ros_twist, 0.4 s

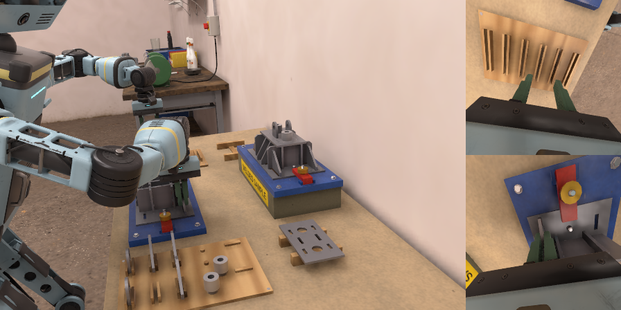R 482 -99 48, 0 0 -100, -100 0 0, 5. L 427 382 130, 0 -1 -100, -100 -1 0, 43. Base. Camera 411 -1134 536, 20 92 -33, 97 -24 -7

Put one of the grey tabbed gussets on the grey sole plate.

right_twist: {linear: {x: -0.001, y: -0.001, z: -0.001}, angular: {x: 0.01, y: 0.00, z: 0.00}}
right_gripper: {position: 0.020}
left_twist: {linear: {x: 0.000, y: 0.000, z: 0.000}, angular: {x: 0.00, y: 0.00, z: 0.00}}
left_gripper: {position: 0.043}
cmd_vel: {linear: {x: 0.000, y: 0.000}, angular: {z: 0.000}}
